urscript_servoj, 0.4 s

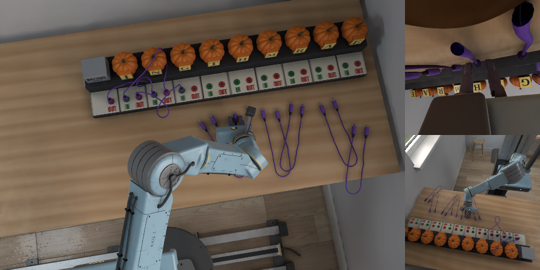R joints 17 61 -44 107 100 74 28, 543 -371 16, 74 -5 -67, 8 100 1, 22. Torso joints 531. Base. Camera 332 -216 1200, 15 -3 -99, -17 -99 0
servoj([0.2886, 1.0642, -0.7664, 1.8666, 1.7446, 1.2992, 0.4971])
rq_move(179)
set_torso([0.531])
set_base([0.000, 0.000, 0.0000])

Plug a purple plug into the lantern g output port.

servoj([0.2925, 1.0718, -0.7610, 1.8608, 1.7481, 1.3015, 0.4957])
